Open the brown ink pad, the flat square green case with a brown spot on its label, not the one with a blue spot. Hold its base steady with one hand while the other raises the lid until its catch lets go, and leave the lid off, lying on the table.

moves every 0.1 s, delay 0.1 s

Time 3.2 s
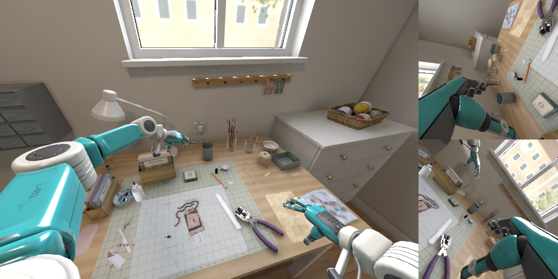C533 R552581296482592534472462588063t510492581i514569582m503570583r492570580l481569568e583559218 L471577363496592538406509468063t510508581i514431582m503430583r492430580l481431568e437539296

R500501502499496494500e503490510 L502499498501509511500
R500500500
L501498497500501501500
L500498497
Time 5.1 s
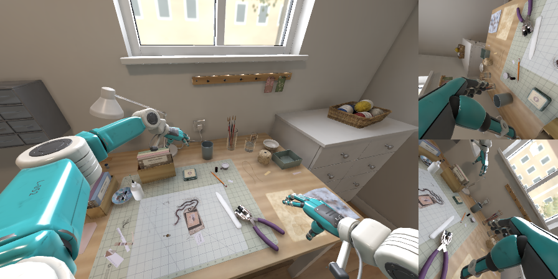C533 R552577297487594532465465587063t510492581i514569582m503570583r492570580l481569568e584554221 L471572363489591539402497478063t510508581i514431582m503430583r492430580l481431568e439537297

Re503511505 L500498498e502513502
Re503512506 Le502514503
Re503513506 Le503515503
R499499498500500500500e502513506 Le504516503
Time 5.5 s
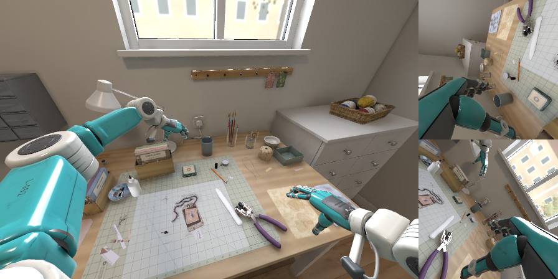C533 R552570296487594532465466587063t510492581i514569582m503570583r492570580l481569568e585551221 L471565362489591539402498478063t510508581i514431582m503430583r492430580l481431568e438535297

Re502512506 Le504515504
Re502512507 Le505514504
Re502512507 Le505515504
Re502511507 Le505514504
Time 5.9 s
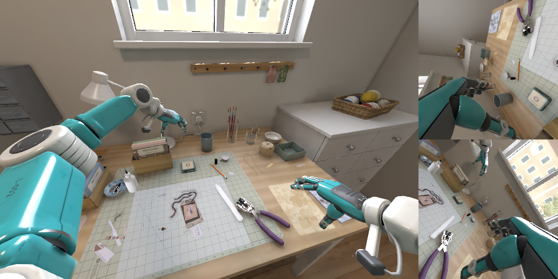C533 R551560295487594532465466587063t510492581i514569582m503570583r492570580l481569568e586546222 L470555361489591539402497478063t510508581i514431582m503430583r492430580l481431568e438532297

R500500499e501510506 L501500498e505511504
Re501508505 Le505509504
hold
Re500505503 Le504505503
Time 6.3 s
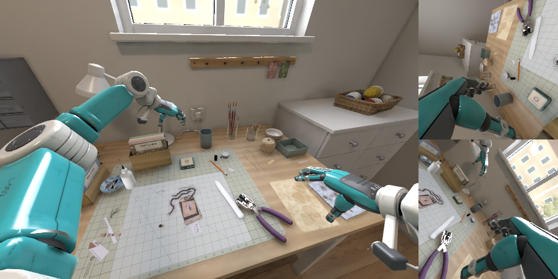C533 R550554294487594532465466587063t510492581i514569582m503570583r492570580l481569568e586544223 L470549360489591539402497478063t510508581i514431582m503430583r492430580l481431568e439530297

hold
hold
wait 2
R500501498 L500500498
R501504498e500507502 L500504498e503507503
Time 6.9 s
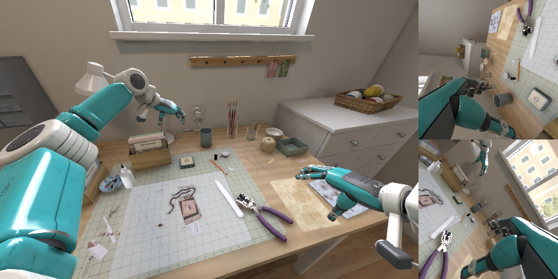C533 R550553294487594532465466587063t510492581i514569582m503570583r492570580l481569568e586544223 L470548360489591539402497478063t510508581i514431582m503430583r492430580l481431568e439530297

R501510498e500514503 L501510498e504516504
R500516499e500520504 L501516498e505523504
R500521499e500524504 L501521498e504527504
R500526499e500528503 L500526498e503530504
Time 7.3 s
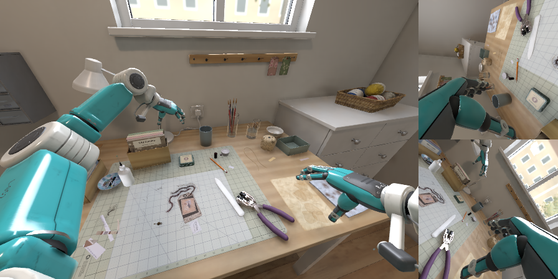C533 R550553294487594532465466587063t510492581i514569582m503570583r492570580l481569568e586546223 L469548360489591539402497478063t510508581i514431582m503430583r492430580l481431568e440533297

R500527498500500500500e500528502 L500526498e503530503
R500524498e500525502 L500523498e503526503
R500520498e501521503 L501519498e503523503
R500520498e501523503 L501521498e503524503
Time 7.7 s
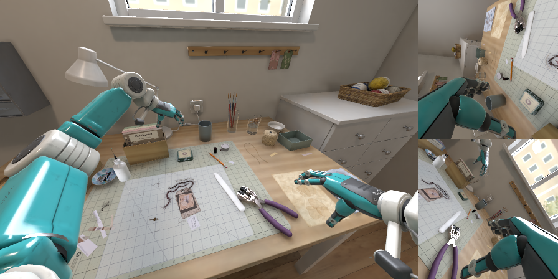C533 R549555292487594532465466587063t510492581i514569582m503570583r492570580l481569568e585547222 L468550359489591539402497478063t510508581i514431582m503430583r492430580l481431568e439535296

R500520499e501523504 L500520498e504525504
R500520499e501523504 L500520498e504524504
R500522498e501524503 L500521498e503525503
R500522498e501524503 L500521498500500500500e503525504
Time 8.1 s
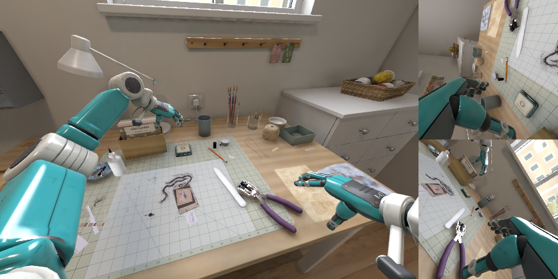C533 R548554291487594532465466587063t510492581i514569582m503570583r492570580l481569568e585547222 L468549357489591539402497478063t510508581i514431582m503430583r492430580l481431568e438536296

R500521499e501524504 L500521498e504526504
R500521499e501524504 L501521498e503526504
R500521498e501525503 L501521498e503526503
R500520498e501524503 L500520497e503526503
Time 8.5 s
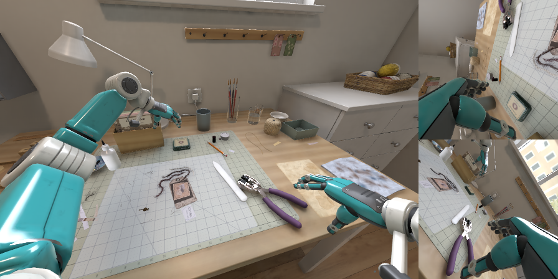C533 R548554290487594532465466587063t510492581i514569582m503570583r492570580l481569568e585549221 L467549356489591539402497478063t510508581i514431582m503430583r492430580l481431568e437538295

R500517498e501522504 L500516497e504524504
R500511498e501518505 L500510498e506521505
Re501510504 L500504498e506513505
hold
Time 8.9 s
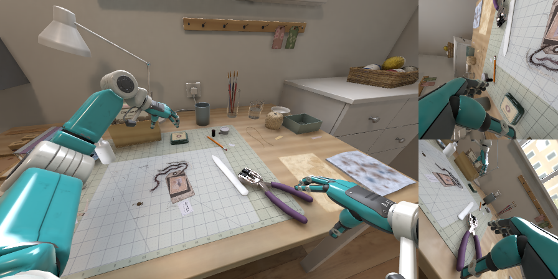C533 R547553288487594532465466587063t510492581i514569582m503570583r492570580l481569568e584549220 L466548354489591539402497478063t510508581i514431582m503430583r492430580l481431568e437539295

hold
hold
hold
hold
Lm500503500r500501500
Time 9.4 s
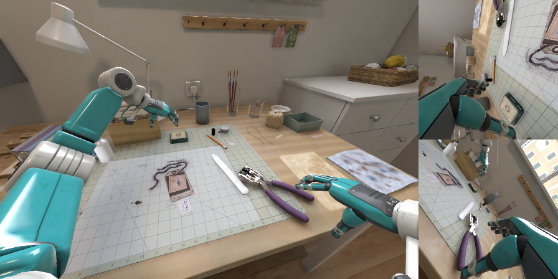C533 R546552287487594532465466587063t510492581i514569582m503570583r492570580l481569568e584547220 L465547354489591539402497478063t510508581i514431582m503430583r492430580l481431568e437538295

Li498500500m500519497r500512501l500504502
Lt500501499i497500499m501535484r500532493l502522504
Li497500498m501535474r501541474l504539493
Lt500501498i498500498m500521471r502529466l504537474
Lt500500499m500507482l504520469
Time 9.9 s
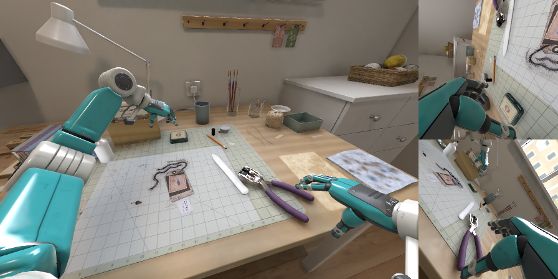C533 R546552287487594532465466587063t510492581i514569582m503570583r492570580l481569568e584547220 L465547354489591539402497478050t510508581i512432582m504464568r492462572l482455571e437538295

Lm501502492r500501487l501504479
Lm501500497r500500495
Lt500498501i503504502
Lt500502501i504493499m500500499
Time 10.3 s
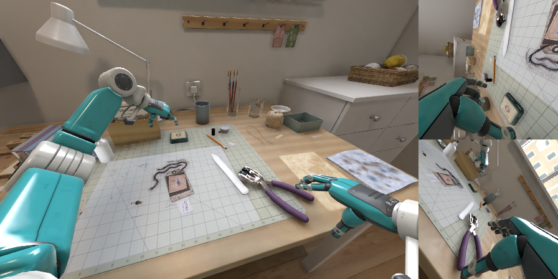C533 R546552287487594532465466587063t510492581i514569582m503570583r492570580l481569568e584547220 L465547354489591539402497478047t510508580i510431580m504471550r493473545l486474541e437538295

Lt500503500i504492498
Lt500504499i502490496
Li501493497
hold
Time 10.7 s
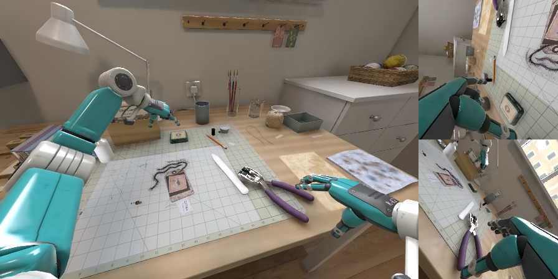C533 R546552287487594532465466587063t510492581i514569582m503570583r492570580l481569568e584547220 L465547354489591539402497478053t510510580i515424579m504471549r493473544l486474540e437538295

hold
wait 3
Rt513507500i501507497m500506499r500493500l500493503
Rt519517499r500485502l499491504
Rt517526499r499483501l497485505
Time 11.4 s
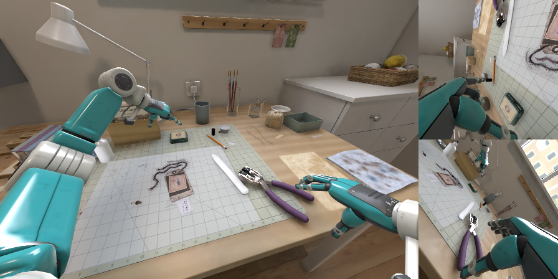C533 R546552287487594532465466587063t513494582i514571582m503571583r492568580l481567568e584547220 L465547354489591539402497478056t510512580i515419577m504471549r493473544l486474540e437538295

Rt509533496i500502499r499483499l498484503
Rt503535489r500484497l500485502
Rt498534481r501484496l503486500
Rt498523483r501485494l504486498
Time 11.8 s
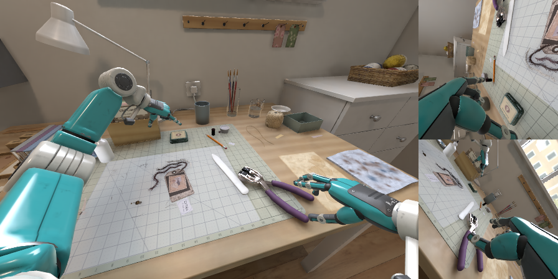C533 R546552287487594532465466587037t530529579i515576579m503576582r491547580l479548573e584547220 L465547354489591539402497478056t510512580i515419577m504471549r493473544l486474540e437538295

Rr502486493l505487497
Rr502487491l505488495
Rt502501497r501489490l504490494
Rt505500497r501490489l503492495
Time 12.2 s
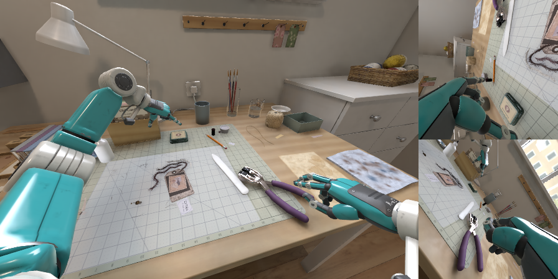C533 R546552287487594532465466587014t528552562i515576579m503576582r493528572l485532571e584547220 L465547354489591539402497478056t510512580i515419577m504471549r493473544l486474540e437538295

Rr501493491l502495495
Rr501496492l503497496 L501501500501500500500
Rr500499494l502499497 L503510510505500501500
Rt502501499r500500495l503500497 L505521522508500502500
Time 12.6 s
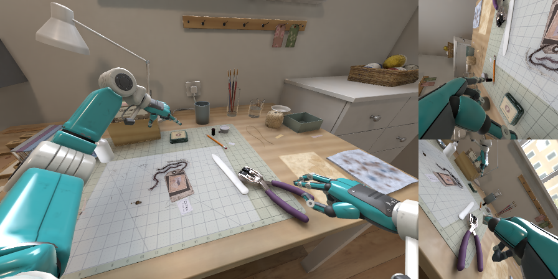C533 R546552287487594532465466587014t533552559i515576579m503576582r494518560l486522563e584547220 L466547354489591539402497478056t510512580i515419577m504471549r493473544l486474540e437538295

Rt502501498r500501495 L506526528510500502500
Rr500501495l503501497 L506526529511500502500
Rr500501496 L506526528511500503500
Rr500502496l502501497 L506524526510500503500
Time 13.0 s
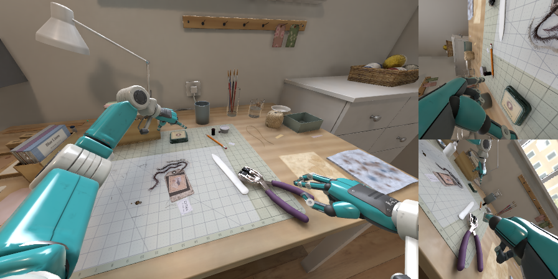C533 R546552287487594532465466587012t535553557i515576579m503576582r494519553l488520559e584547220 L468557366487585551402498478056t510512580i515419577m504471549r493473544l486474540e443542297

Rt501500499l502501497 L504515516
Rr500501498l502501497
Rt502501499l502501497 L501499498501500500500
Rt502501499l502501496
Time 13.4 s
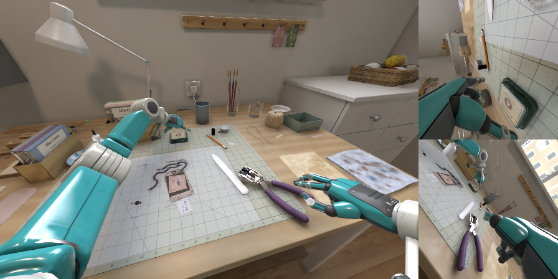C533 R546552287487594532465466587013t536553557i515576579m503576582r494521549l488520556e584547220 L469564374484580558403497478056t510512580i515419577m504471549r493473544l486474540e449544300

L500499497
Rl501501496 L500501498
Rl501501496 L499511504
Rl501501496 L499521508
